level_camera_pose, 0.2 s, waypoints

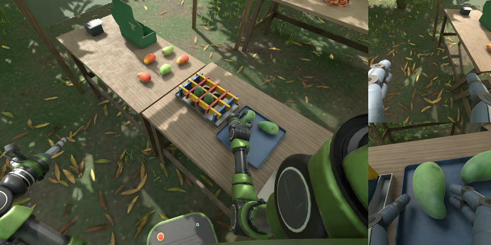R 336 828 559, 61 57 54, 67 0 -75, 67, tips 0 -43 146, 12 42 146, -12 42 147. L -489 564 248, -48 57 66, 81 0 58, 126, tips 0 75 145, 12 -74 147, -12 -74 147. Base. Head -16 57. Camera 862, 0 84 55, 100 0 0
R584707390561557554567500425067t500500500i500500500m500500500 L378641312452557566581500558126t500500500i500500500m500500500 B500500500 E500500

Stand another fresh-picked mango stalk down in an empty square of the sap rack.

R584707390561558554567500425060t500504500i500496501m500496500
